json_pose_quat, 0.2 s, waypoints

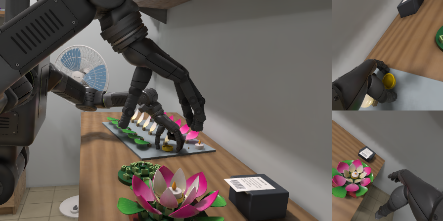R 328 -462 302, 0 0 -100, 100 0 0, 96, tips 15 -12 123, 21 106 124, 4 106 125, -13 107 122, -28 104 102. L 534 190 25, 0 -1 -100, -87 50 0, 66, tips 15 -6 124, 24 -87 126, 7 -87 125, -10 -40 66, -22 -39 60. Base. Camera 209 -941 425, 26 94 -21, 97 -25 6
{"right": {"position": [0.328, -0.462, 0.302], "rotation": [0.001, -0.707, -0.707, 0.001], "gripper": 0.096, "thumb": [0.015, -0.012, 0.123], "index": [0.021, 0.106, 0.124], "middle": [0.004, 0.106, 0.125], "ring": [-0.013, 0.107, 0.122], "little": [-0.028, 0.104, 0.102]}, "left": {"position": [0.534, 0.190, 0.025], "rotation": [0.001, 0.500, -0.866, 0.003], "gripper": 0.066, "thumb": [0.015, -0.006, 0.124], "index": [0.024, -0.087, 0.126], "middle": [0.007, -0.087, 0.125], "ring": [-0.010, -0.040, 0.066], "little": [-0.022, -0.039, 0.060]}, "base": [0.000, 0.000, 0.000]}

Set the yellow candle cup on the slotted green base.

{"right": {"position": [0.329, -0.462, 0.302], "rotation": [0.000, -0.707, -0.707, 0.001]}, "left": {"position": [0.533, 0.192, 0.030], "rotation": [0.002, 0.504, -0.864, -0.004], "gripper": 0.063, "thumb": [0.015, -0.009, 0.124], "index": [0.024, -0.085, 0.126], "middle": [0.007, -0.085, 0.125], "ring": [-0.010, -0.040, 0.065], "little": [-0.021, -0.039, 0.060]}}
